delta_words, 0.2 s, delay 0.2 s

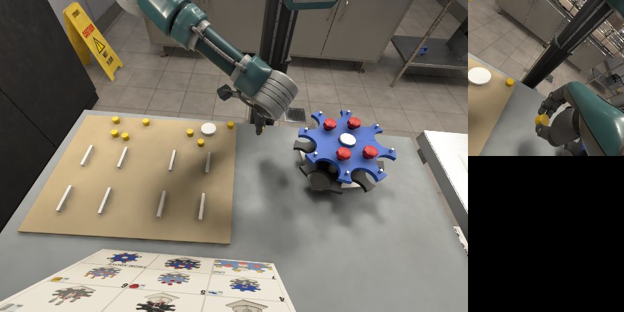R 91 483 459, -1 100 -1, 19 1 98, 14, tips 15 30 124, 23 58 125, 6 59 126, -10 40 62, -21 39 56. Base. Camera 611, 3 81 59, 100 -4 0

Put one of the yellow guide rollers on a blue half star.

R right 100 up 51 near 14 ccw 2 close 14t500510497i499496499m500493497r500500496l500501497 B500500500
